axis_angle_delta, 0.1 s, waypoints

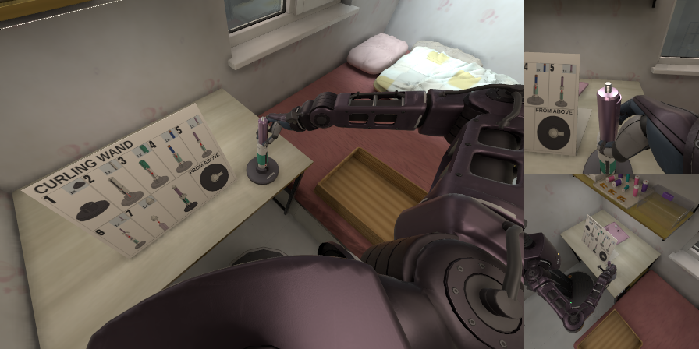R 472 -91 944, -18 59 -79, 97 25 -4, 21, tips 14 21 104, 20 52 105, 5 58 105, -8 35 47, -18 35 43. Base. Camera 115 -16 1360, 49 -10 -87, -20 -98 0

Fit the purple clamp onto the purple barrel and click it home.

position: -0.1 -0.1 -0.8; rotation: -0.60 0.80 0.04 0.3; gripper: 0.7; thumb: -0.1 1.1 -0.3; index: -0.1 -0.6 -0.2; middle: 0.0 -0.6 -0.2; ring: 0.0 0.0 0.0; little: 0.1 -0.1 0.0
base: -0.1 0.0 0.0
